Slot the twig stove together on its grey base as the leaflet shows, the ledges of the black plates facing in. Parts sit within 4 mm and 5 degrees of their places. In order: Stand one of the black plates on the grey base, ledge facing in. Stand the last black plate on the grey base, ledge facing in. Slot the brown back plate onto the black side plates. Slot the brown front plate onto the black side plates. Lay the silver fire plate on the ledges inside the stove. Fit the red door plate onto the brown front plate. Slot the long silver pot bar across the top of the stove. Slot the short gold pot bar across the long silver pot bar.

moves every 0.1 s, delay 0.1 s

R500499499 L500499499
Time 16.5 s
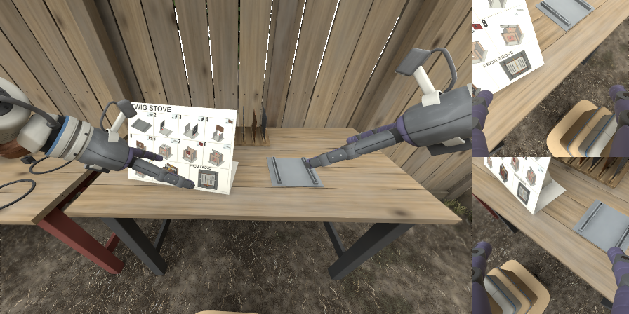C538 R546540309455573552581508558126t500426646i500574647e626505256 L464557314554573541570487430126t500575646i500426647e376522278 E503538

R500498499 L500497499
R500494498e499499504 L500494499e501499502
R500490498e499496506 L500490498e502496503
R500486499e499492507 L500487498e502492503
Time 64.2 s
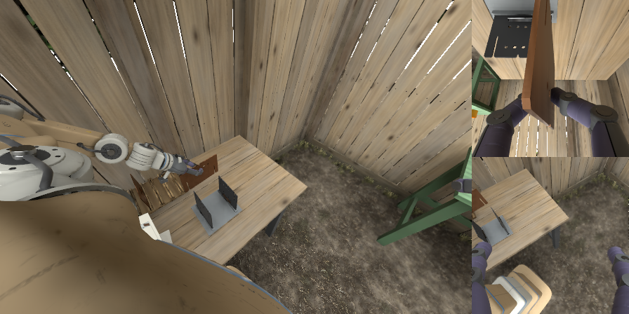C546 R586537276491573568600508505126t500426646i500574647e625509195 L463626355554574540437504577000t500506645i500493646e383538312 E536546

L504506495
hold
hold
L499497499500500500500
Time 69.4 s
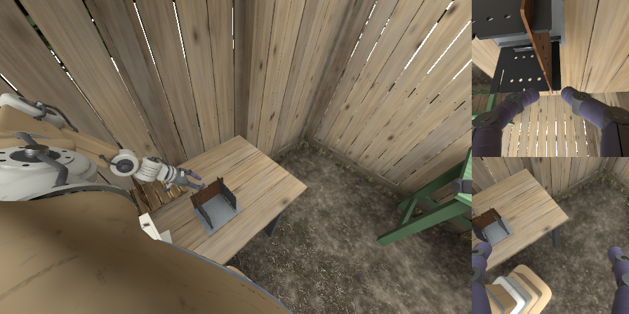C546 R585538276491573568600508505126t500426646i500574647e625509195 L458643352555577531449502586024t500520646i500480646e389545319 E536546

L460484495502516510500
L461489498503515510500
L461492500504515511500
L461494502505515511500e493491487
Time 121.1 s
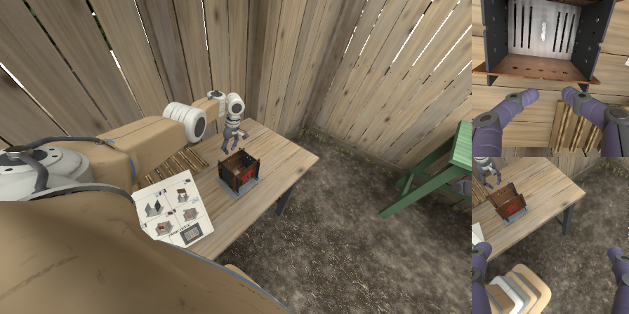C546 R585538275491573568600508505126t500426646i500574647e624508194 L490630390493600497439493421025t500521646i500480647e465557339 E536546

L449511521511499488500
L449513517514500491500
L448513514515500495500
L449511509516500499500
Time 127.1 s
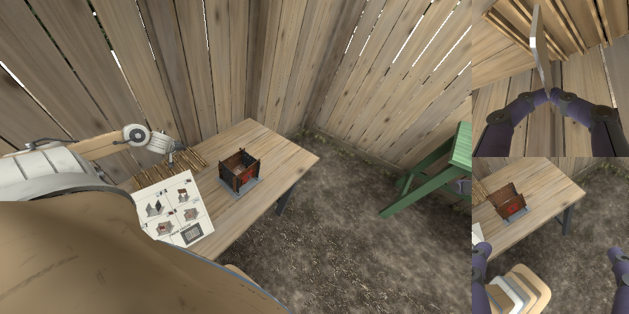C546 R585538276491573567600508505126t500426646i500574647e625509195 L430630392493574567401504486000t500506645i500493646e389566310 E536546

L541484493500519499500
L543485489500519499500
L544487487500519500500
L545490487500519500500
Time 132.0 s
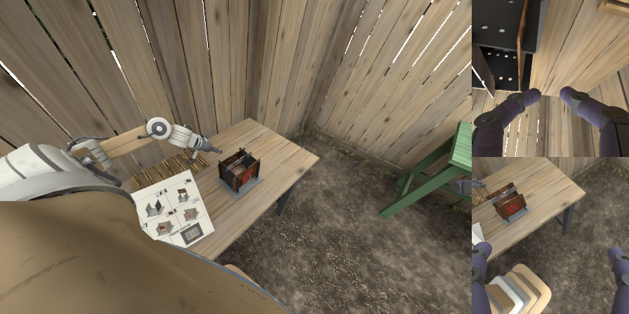C546 R585538276491573568600508505126t500426646i500574647e625509195 L476627387540575552417505556020t500519646i500482646e401573319 E536546

L450505498498483503500e479487488
L449505495498482503500
L449505491498482503500
L449504488498481503500
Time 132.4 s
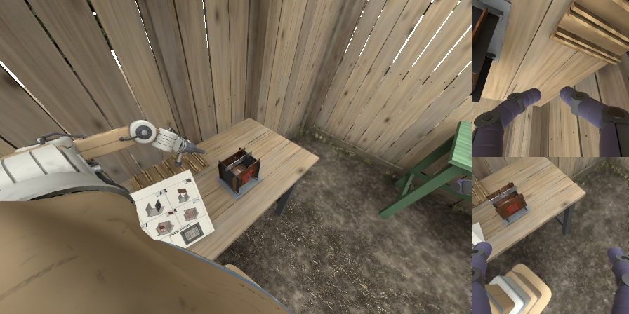C546 R585538276491573568600508505126t500426646i500574647e625509195 L453630387523578558406503533020t500519646i500482646e392566314 E536546

L450504485497482503500
L451504484497482502500e487489486
L451505483497482502500e489500481
L452506482497481501500
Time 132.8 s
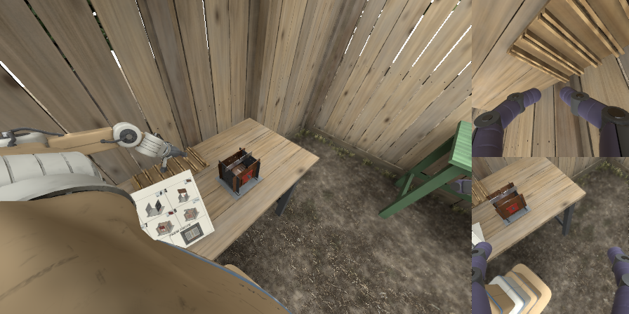C546 R585538276491573568600508505126t500426646i500574647e625509195 L429633381503581558400501503020t500519646i500482646e384558308 E536546

L454507481497481500500
L455507480498482500500
L456508479498482500500
L458508479499481499500
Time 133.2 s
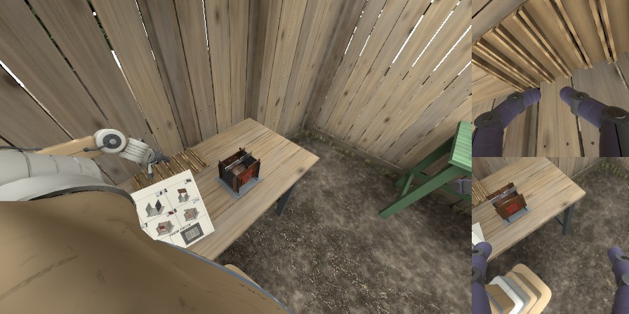C546 R585538276491573568600508505126t500426646i500574647e625509195 L409636374488583554403501476020t500519646i500482646e380562297 E536546

L459510479499481499500e499517473
L459513479500481499500
L461519479500482498500
L463525480500483499500
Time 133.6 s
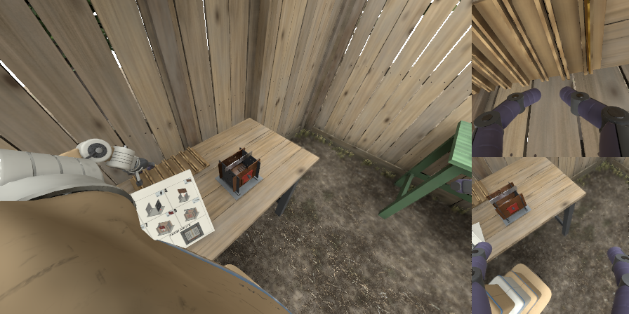C546 R586538276491573567600508505126t500426646i500574647e625509195 L391642365476585548413503450020t500519646i500482646e379567286 E536546

L473530485500487499500
L482532490501491500500
L491526494
L498517497
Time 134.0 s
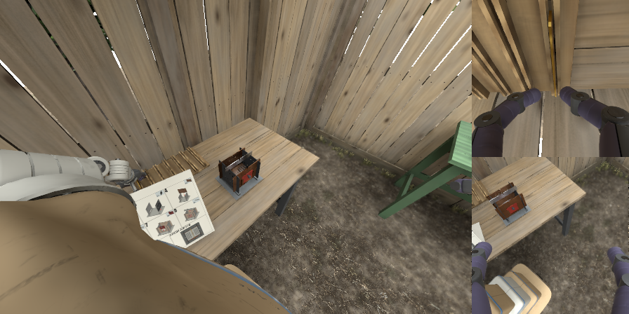C546 R586538276491573568600508505126t500426646i500574647e625509195 L380655360469585543423504436020t500519646i500482646e381572280 E536546

L500508498500500500500
hold
hold
hold
L502505498501500499500t500495500i500504500
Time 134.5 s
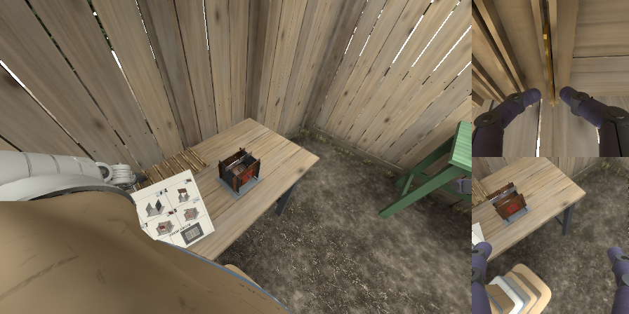C546 R586538276491573568600508505126t500426646i500574647e625509195 L380659360469585543423504436020t500519646i500482646e382574280 E536546

L502511497
L501512498t500495500i500504500
L501509499t500495500i500504500
L501506499t500495500i500504500
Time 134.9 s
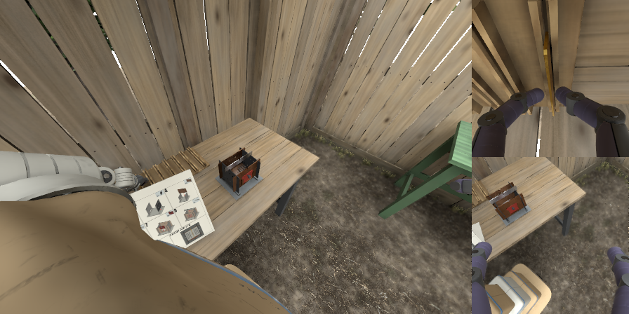C546 R586538276491573568600508505126t500426646i500574647e625509195 L380664359470585543423505436011t500513646i500486646e383576280 E536546

L500502499t500495500i500504500
L500500499t500495500i500504500
Lt500495500i500504500
Lt500499500i500505500
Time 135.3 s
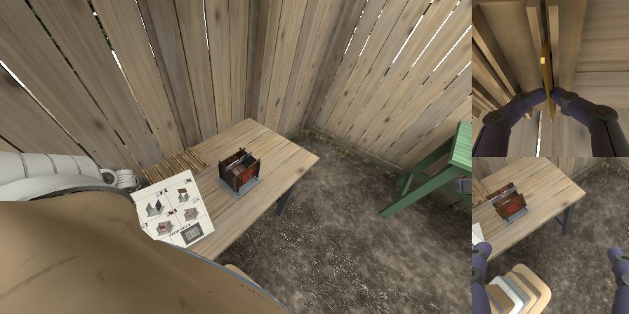C546 R586538276491573568600508505126t500426646i500574647e625509195 L380665359470585543423505436002t500508646i500490646e384577281 E536546

Lt500491495i500513494
Lt500482489i500526484
Lt500474483i500535475
Lt500475485i500534477
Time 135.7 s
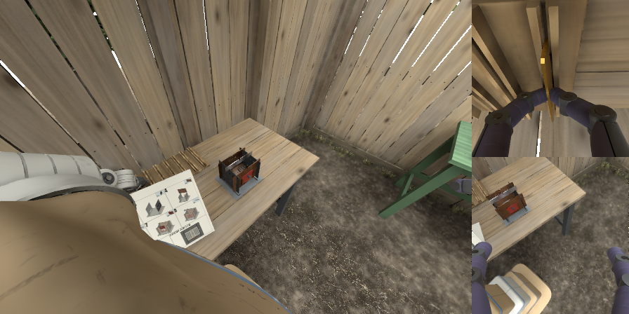C546 R586538276491573567600508505126t500426646i500574647e625509195 L380665359470585543423505436000t500505645i500492646e384577281 E536546

hold
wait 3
L501497499
hold
hold
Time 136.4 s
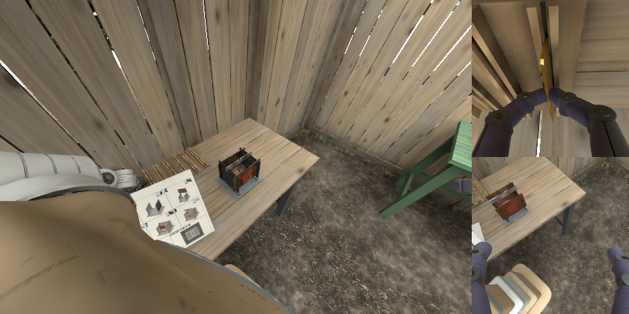C546 R586538276491573568600508505126t500426646i500574647e625509195 L380665359470585543423505436000t500505645i500492646e384577281 E536546

hold
L501489499
L503479500
L513475505500504500500
L525476511500509500500
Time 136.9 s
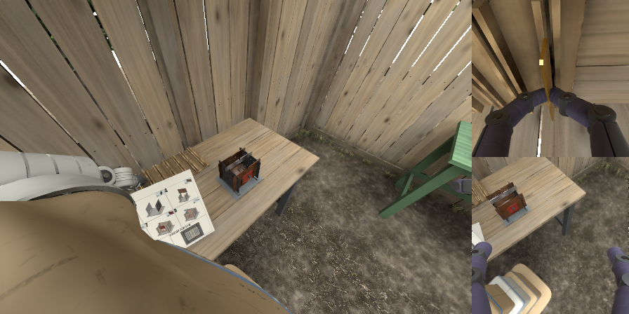C546 R586538276491573567600508505126t500426646i500574647e625509195 L381661359470585544423505436000t500505645i500492646e383575280 E536546

L535478517500512500500
L541481520500514500500
L543483521500514500500e505499526
L544484521500513500500e508500529
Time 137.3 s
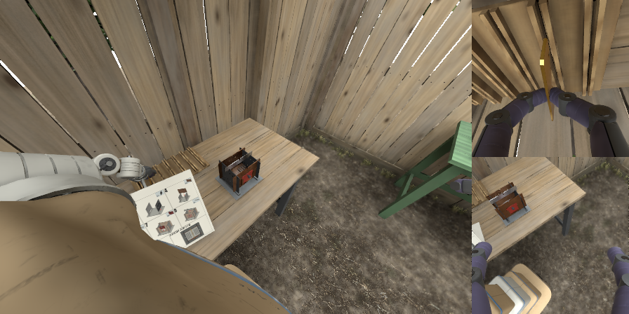C546 R586538276491573568600508505126t500426646i500574647e625509195 L395652367477585548414505450000t500505645i500492646e383574285 E536546

L544483522500511500500
L545482523500509500500
L544482522500508500500
L544481522500507500500
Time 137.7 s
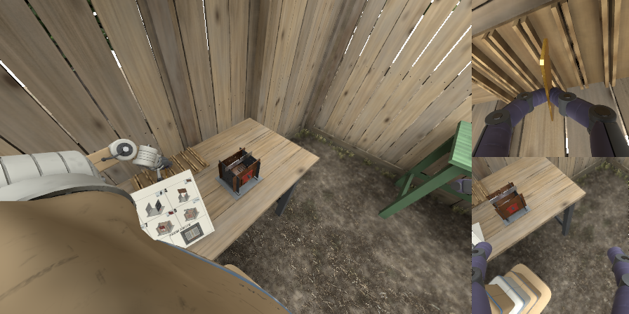C546 R586538276491573568600508505126t500426646i500574647e625509195 L412647375484585551407505463000t500505645i500492646e388575298 E536546

L543481522500506499500
L543481522500505499500
L544480523500505500500
L545479523500505500500
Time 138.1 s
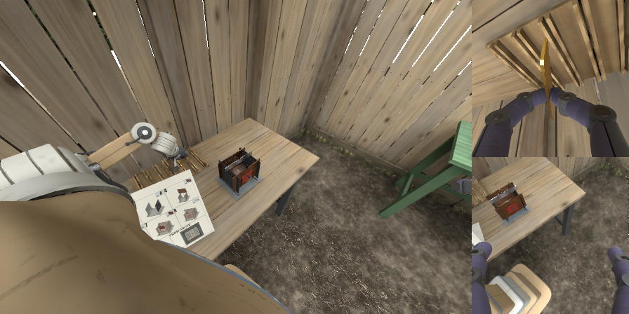C546 R585538276491573568600508505126t500426646i500574647e625508195 L433639386490585552404505473000t500505645i500492646e399580311 E536546

L545480521500504499500
L547480519
L547480516
L549481512501499500500
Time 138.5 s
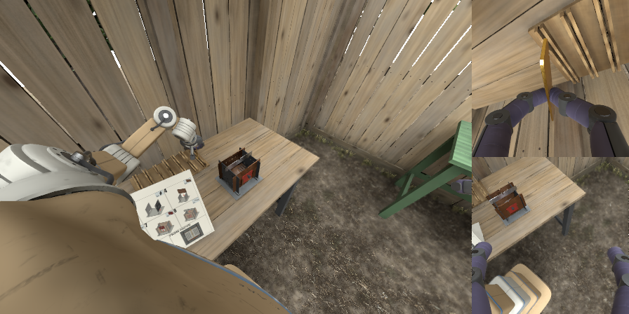C546 R585538276491573568600508505126t500426646i500574647e625508195 L452632396493585552402505478000t500505645i500492646e417582324 E536546

L550482505501497500500e555502513
L551483498501494500500e562508503
L550486489501491500500e562512492
L550489480500488500500t500477486i500535476e556513486
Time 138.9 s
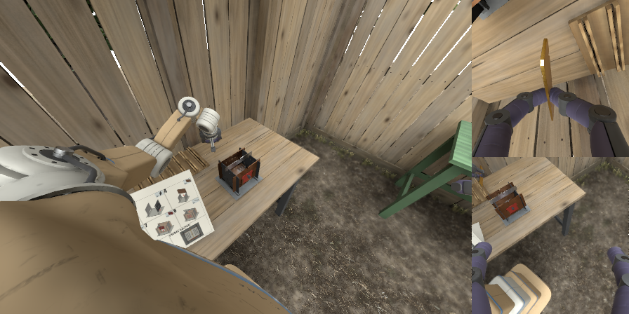C546 R585538275491573567600508505126t500426646i500574647e625508194 L473625400491585552404505474000t500505645i500492646e440583329 E536546

L545493471500485500500e543511483
L541495465501483500500e536508484
L537498465501483501500e530502489
L535499468500484501500e528496493
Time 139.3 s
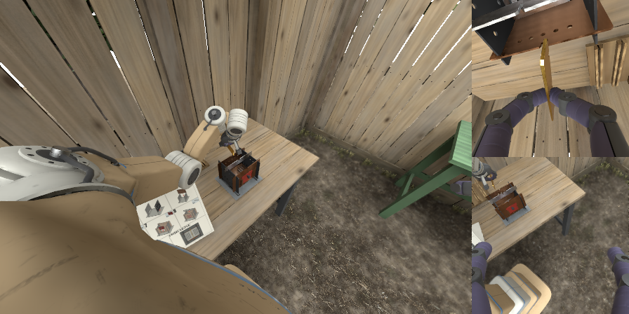C546 R585538275491573568600508505126t500426646i500574647e624508195 L492622389480585549411505455000t500505645i500492646e461588322 E536546

L528501474500487500500e523493496
L522503479500490499500
L513506486500494500500
L505507493500497500500
